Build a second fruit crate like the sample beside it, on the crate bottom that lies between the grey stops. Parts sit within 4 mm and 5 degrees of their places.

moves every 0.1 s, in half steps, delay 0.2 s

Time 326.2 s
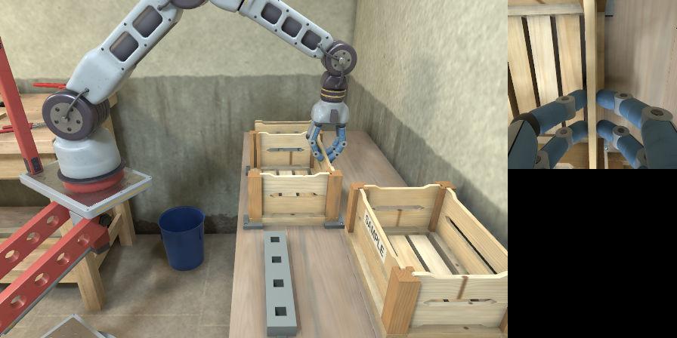C527 R548601469494600500600506500007t518489646i518512646m482511647r482488646e467497471

hold
R500484502m500501500
R500454504t500499500
R496436526500508500500
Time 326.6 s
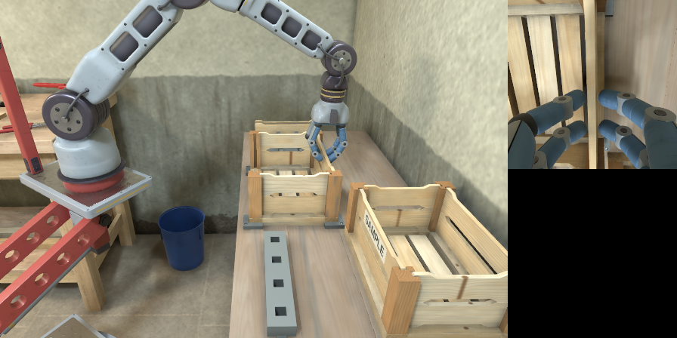C527 R548601469494600500600506500012t518486646i518514646m482514647r482486646e467497471

R490440565500520500500
R485456597500532502500
R484470611502542502500
R484482613502548502500
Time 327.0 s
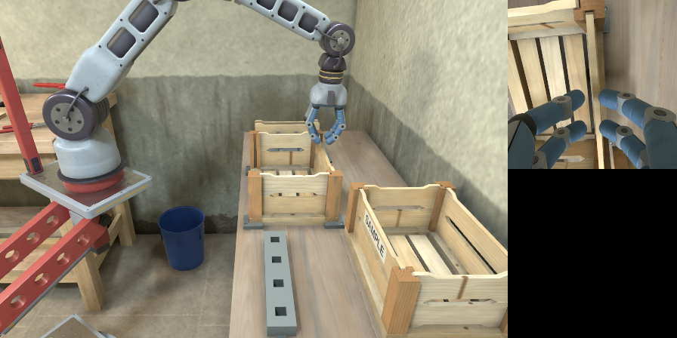C527 R546590477494600500599506491013t518485646i518514646m482515647r482486646e463493474

R482490616502550502500
R482494616502552502500
R482498616502552502500
R484502615502550502500
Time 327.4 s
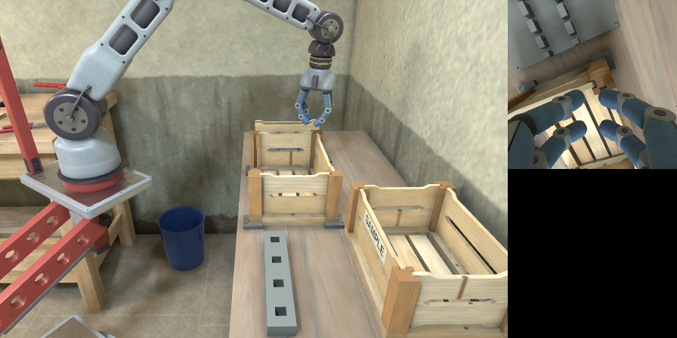C527 R543586501493600503591507459013t518485646i518514646m482515647r482486646e460491483

R482506618502550502500
R482510616502550502500
R482514616502552500500
R484518613502552500500
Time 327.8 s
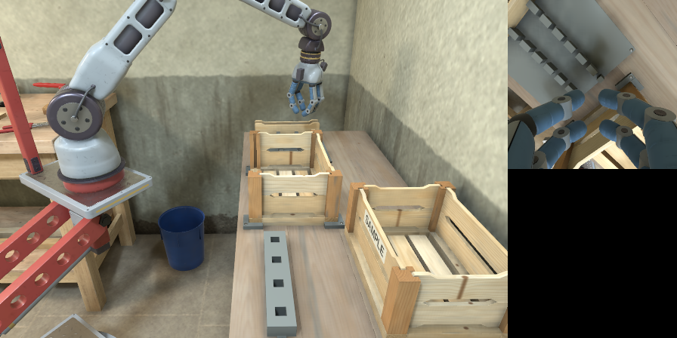C527 R539587527494600506568509427013t518485646i518514646m482515647r482486646e459493496

R482522614502550500500
R482528612504550502500
R484536611504550502500
R485548605502550500500
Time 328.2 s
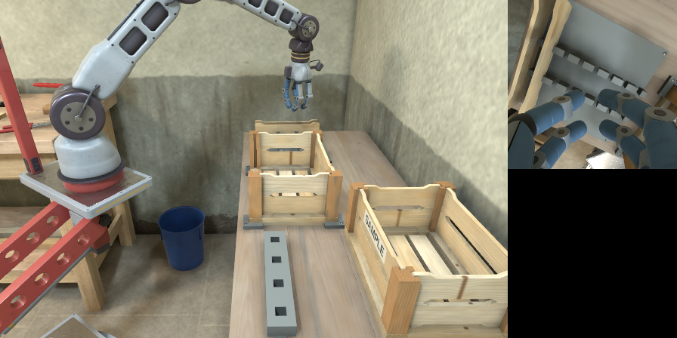C527 R537590548496600508542509410013t518485646i518514646m482515647r482486646e458496504

R485560597502548500500
R487568577502540500500
R491572551502528500500
R496558526502514500500
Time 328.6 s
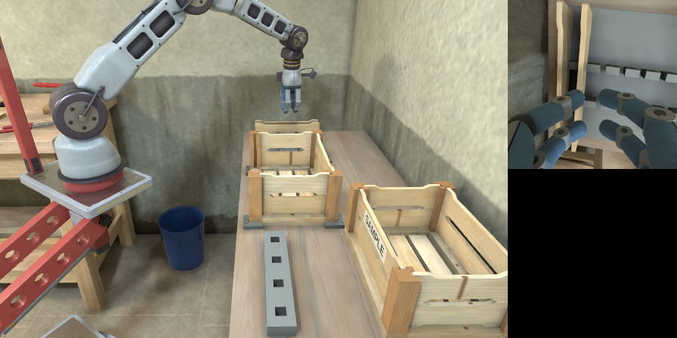C527 R534603570499599510506510401013t518485646i518514646m482515647r482486646e460505518

R499530510
R500506502
hold
hold
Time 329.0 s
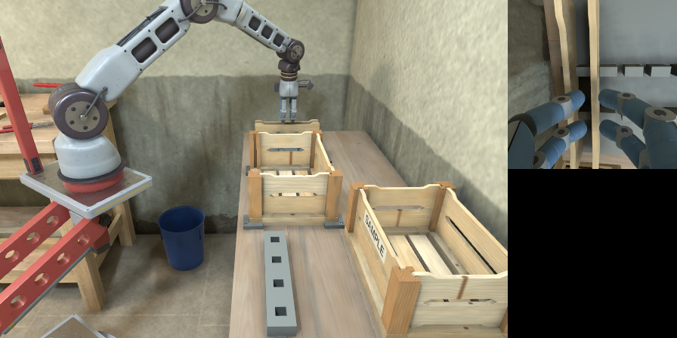C527 R533610574500599511500511401013t518485646i518514646m482515647r482486646e461508520

hold
R502516500500502500500
R502530500498502500500
R502536500
R500526500
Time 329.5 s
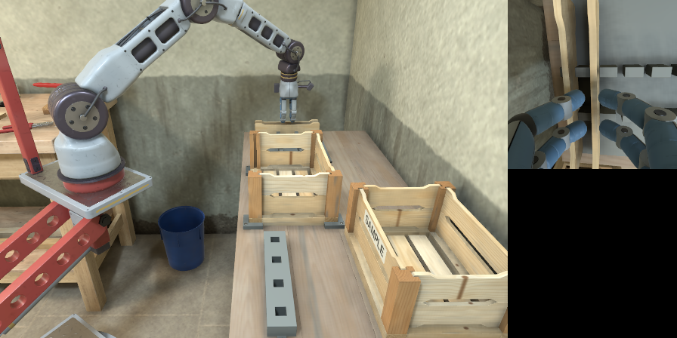C527 R533613574500599511499511401013t518485646i518514646m482515647r482486646e462510521

R500524500
R500520500
R500512500
hold
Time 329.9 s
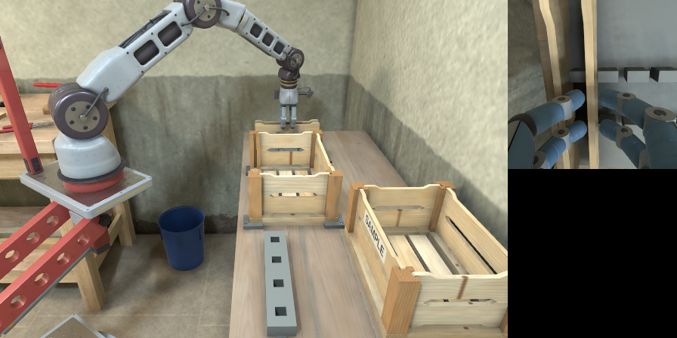C527 R533618574500599510499510401013t518485646i518514646m482515647r482486646e463512522

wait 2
Rt500503500i500497500m500496500r500503500
Rt500505500i500496500m500495500r500505500
Ri500496500m500494500
Rt500505500i500496500m500494500r500505500
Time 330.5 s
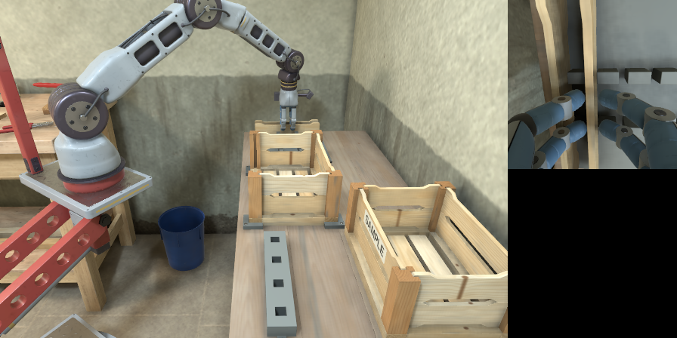C527 R533619574500599510499510401011t518487646i518513646m482513647r482487646e463512522

Rt500501500i500499500m500498499r500501500
Rt500504498i500494497m500492496r500507497
Rt500509496i500488494m500486493r500513494
Rt500512494i500484492m500483491r500517491
R500488500t500511495i500485493m500483492
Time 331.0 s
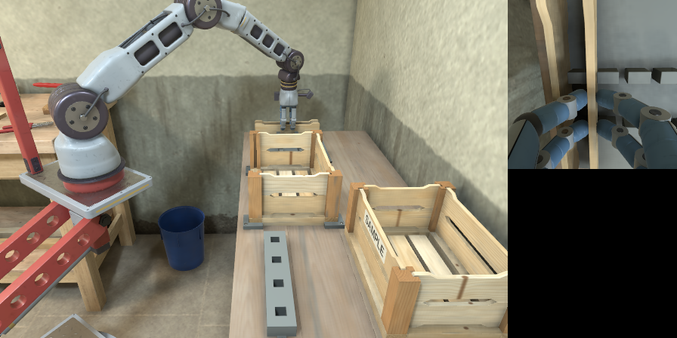C527 R533619574500599510499510401005t518490647i518510646m482510647r482490647e463512522

R500468500r500516492
R500438494500496500500
R495414484500488500500
R490402467500478500500
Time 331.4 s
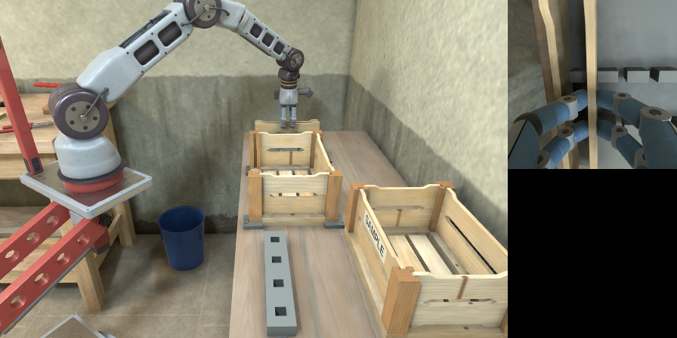C527 R533615573500599510499510401003t518491646i518510646m482509646r482491646e462509521

R484406445498466500500
R479418423496458500500
R474432408498454500500
R469444402498452500500
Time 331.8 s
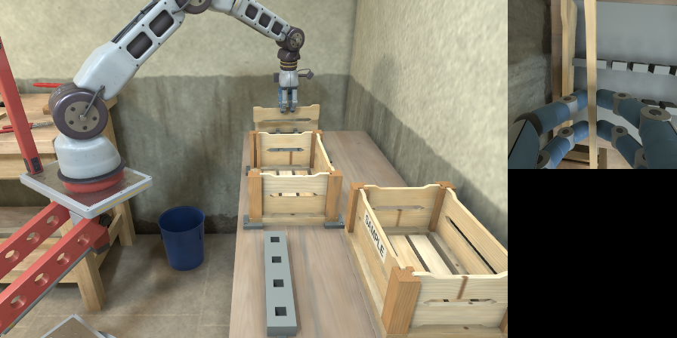C527 R531596565499600510517510402003t518491646i518510646m482509646r482491646e455497513

R469454396498452500500
R469462394496452500500
R469468392496454500500
R469474392498452500500
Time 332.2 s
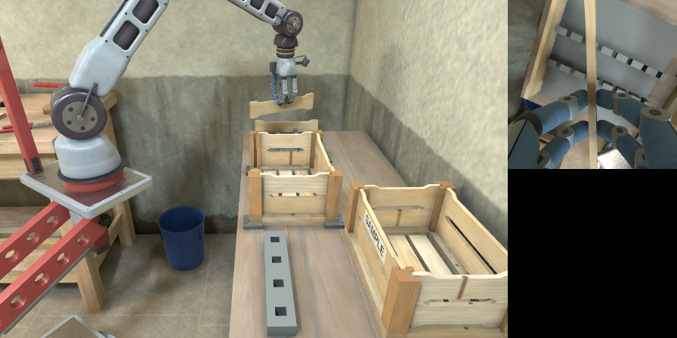C527 R524585545496600508549509413003t518491646i518510646m482509646r482491646e447485501

R466476390498452500500
R466482388498452500500
R466486388496452498500
R468490386498452498500
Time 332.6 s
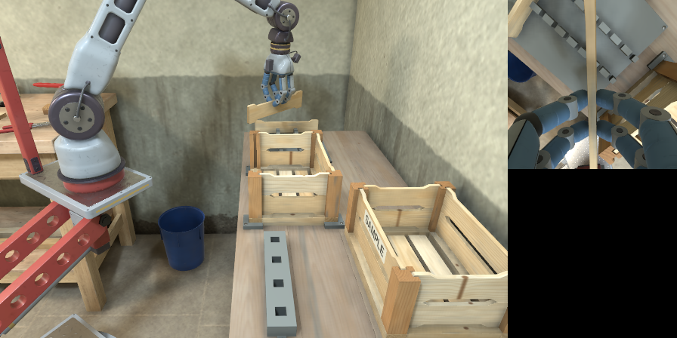C527 R517580523494600505575508434003t518491646i518510646m482509646r482491646e439477490

R466492388498452498500
R466496388498452500500
R466500388498452500500
R466504388498454498500
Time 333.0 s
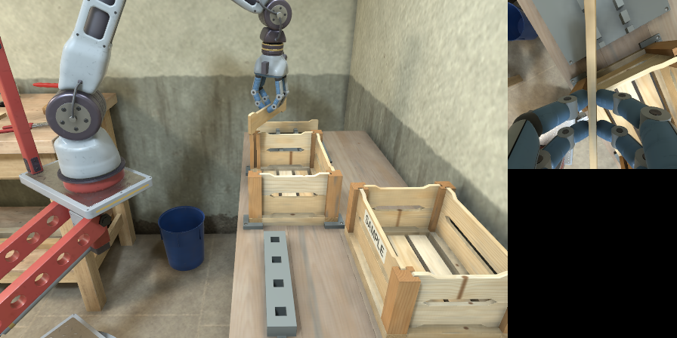C527 R511578503495600503591506458003t518491646i518510646m482509646r482491646e432473482

R466510388498458498500
R471520404498468500500
R479530427498480500500
R487528459498490500500
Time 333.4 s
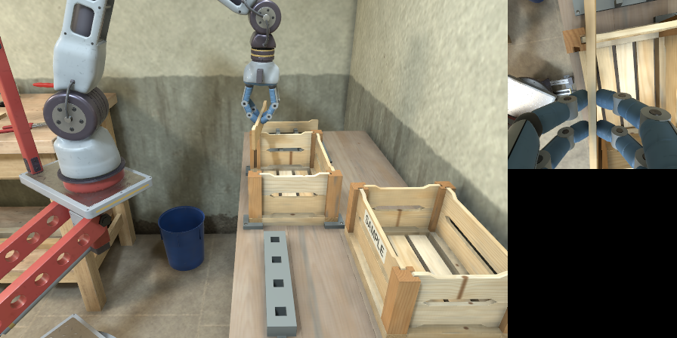C527 R504579480495600501599505489003t518491646i518510646m482509646r482491646e425469474

R495514482
R500504496
hold
hold
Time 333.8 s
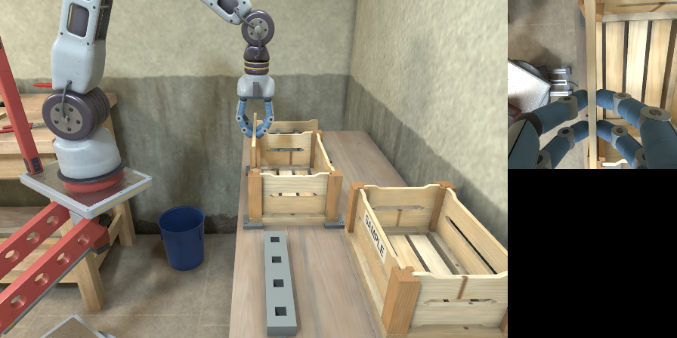C527 R501584470495600500600505499003t518491646i518510646m482509646r482491646e425469471

R500502502
R500506502500498500500
R500510502502496500500
R500510500
R500510500
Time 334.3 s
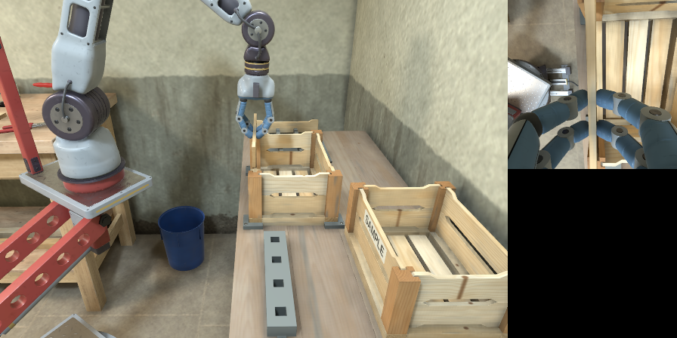C527 R501584470495600500600505499003t518491646i518510646m482509646r482491646e426469471

R500512500
R500512500
R500512500
R500508500
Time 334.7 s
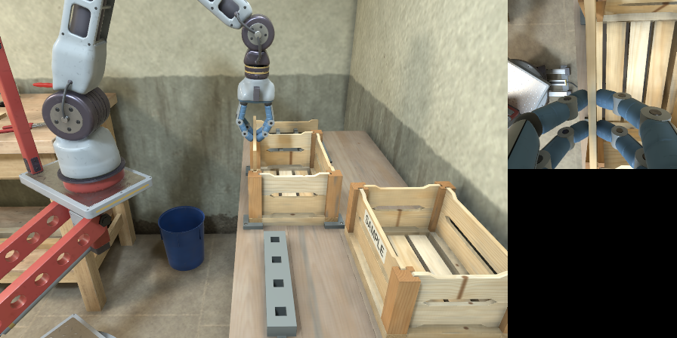C527 R501587470495600501600505500003t518491646i518510646m482509646r482491646e427470471

hold
hold
R500522500
R500544500
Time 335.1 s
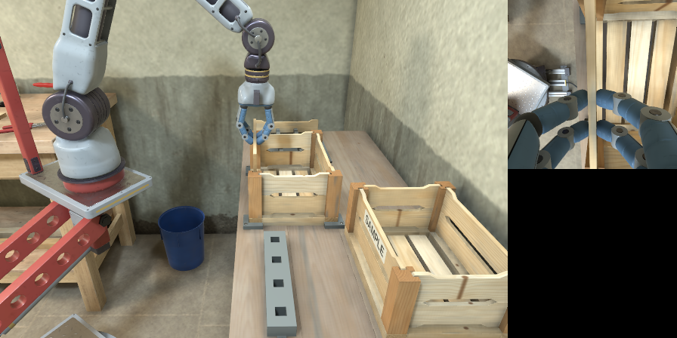C527 R501588470495600501600505500003t518491646i518510646m482509646r482491646e428470471

R500560500
R500562500
R500566500
R500566500m500484493r500515493
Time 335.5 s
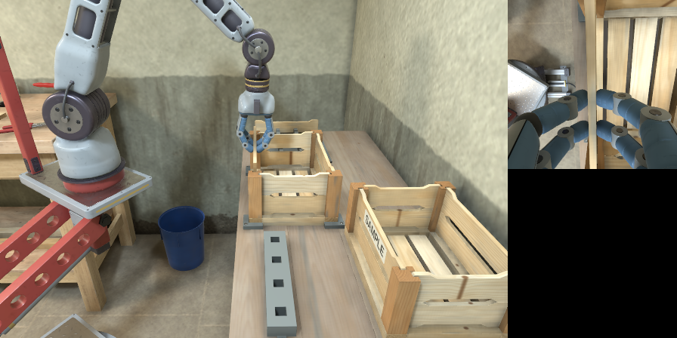C527 R501595470495600501600505500003t518491646i518510646m482509646r482491646e432472471

R500560500
R498552500
R500540500
R500528500
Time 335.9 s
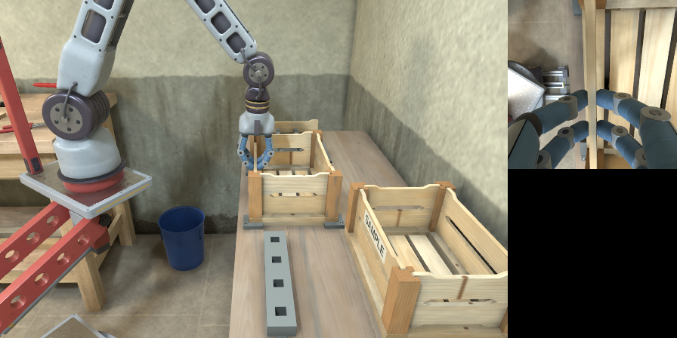C527 R501609470495600501600505500003t518491646i518510646m482509646r482491646e440476471

R500516500
hold
R500500500
hold
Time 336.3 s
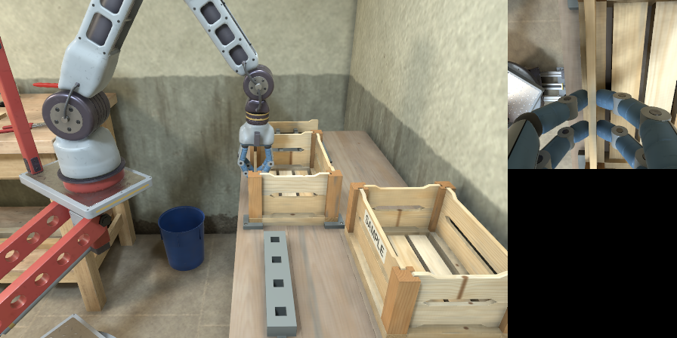C527 R501615470495600501600505500003t518491646i518510646m482509646r482491646e445479471

Rt500508496i500489495m500488495r500512495
Rt500503499i500496499m500496499r500504499
Rt500499500i500501500m500501500r500499500
hold
Rt500499500i500501500
Rt500499500m500501500r500499500
Rt500497500i500502500m500502500r500498500
Ri500503500m500503500r500497500
Ri500502500r500498500
hold
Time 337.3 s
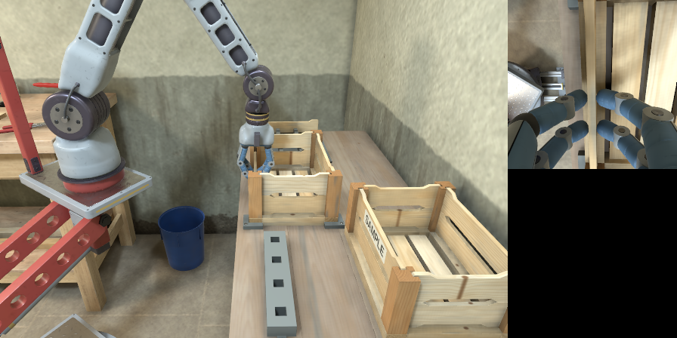C527 R501615470495600501600505500009t518487646i518512646m482512647r482488646e445479471

R500494502r500499500
R502466506500504500500t500499500
R505434516500512500500i500501500
R510414533500522500500
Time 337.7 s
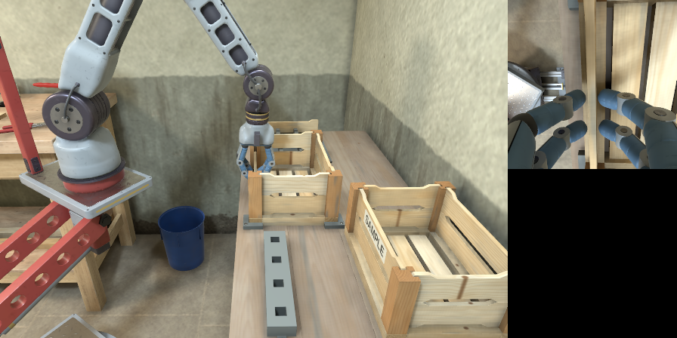C527 R501614470495600501600505500012t518486646i518514646m482514647r482486646e445479471

R516410555500528502500
R519418573502534502500
R524430587502538502500
R527444596502540502500
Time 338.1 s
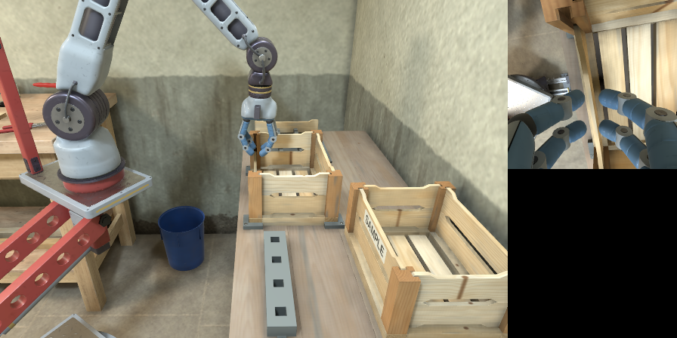C527 R504595480495600502598506481014t518485646i518515646m482514647r482486646e434473475

R529454602500540502500
R529464604500540502500
R529472606502540502500
R529478608502540502500
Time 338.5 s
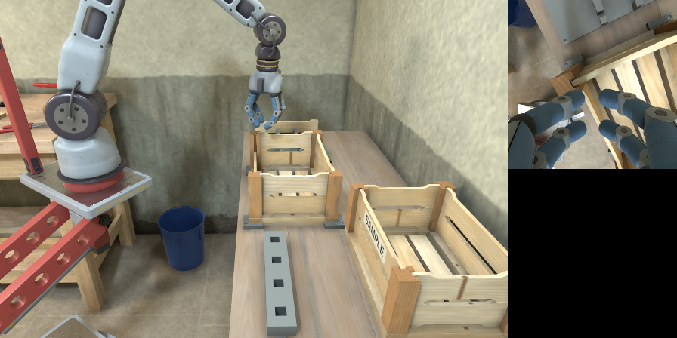C527 R510585500494600503589507454014t518485646i518515646m482514647r482486646e434474482

R530484610502540500500
R530492610502540500500
R530496610502540500500
R532502610502540502500
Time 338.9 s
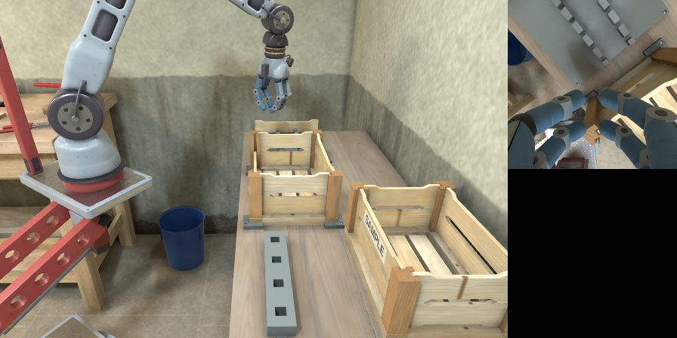C527 R515582520495600505575507434014t518485646i518515646m482514647r482486646e438476488

R532508610504540502500
R530514610504540500500
R530520610502540500500
R529526608502540500500
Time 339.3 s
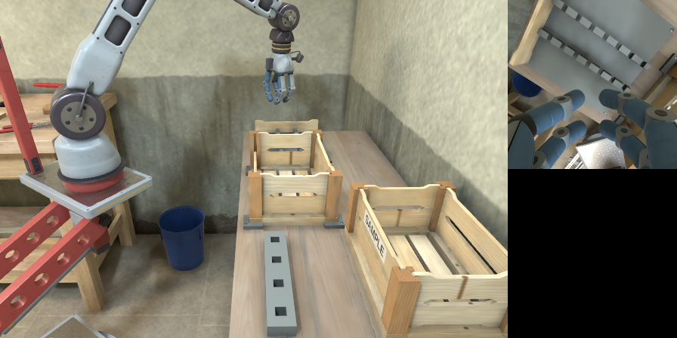C527 R522582542495600507554509416014t518485646i518515646m482514647r482486646e445483499

R529536604502540500500
R527544600504540500500
R525556597504540500500
R522570585502536500500
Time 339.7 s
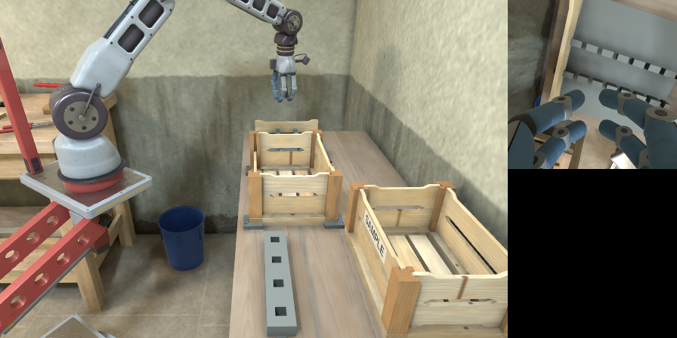C527 R529590566498600509525509404014t518485646i518515646m482514647r482486646e454497514

R519582571502532500500
R513584547502524500500
R508572526502516498500
R503546510
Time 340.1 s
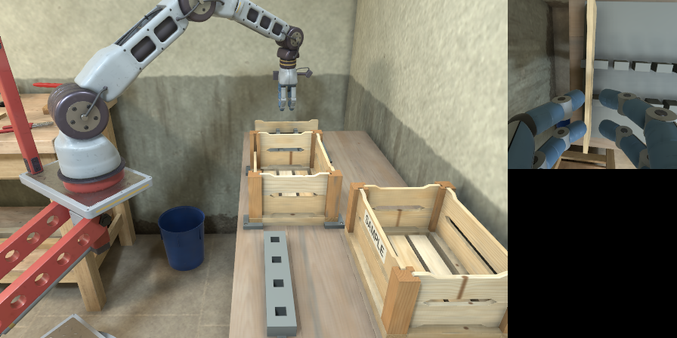C527 R533603580500600510504510401014t518485646i518515646m482514647r482486646e459508522

hold
hold
hold
R500516498500500502500
R500532498
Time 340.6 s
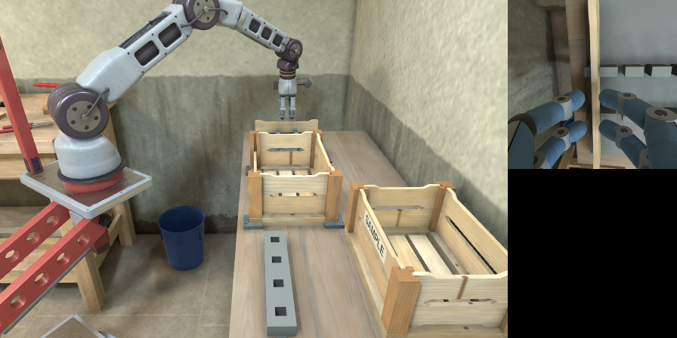C527 R533611582501599510499510401014t518485646i518515646m482514647r482486646e461513525

R502538498500500502500
R500528500
R502522500
R500520500
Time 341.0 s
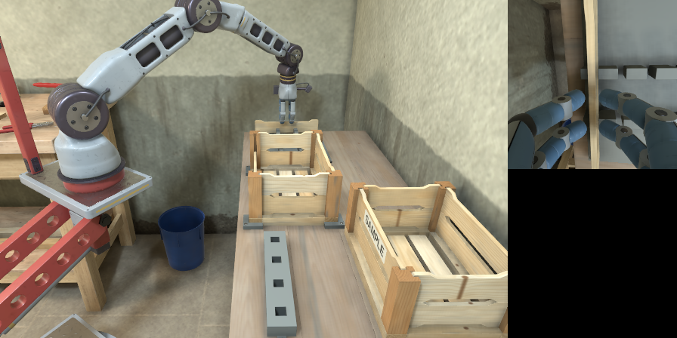C527 R533616582500599510499510401014t518485646i518515646m482514647r482486646e463515526

R500514500
hold
hold
hold
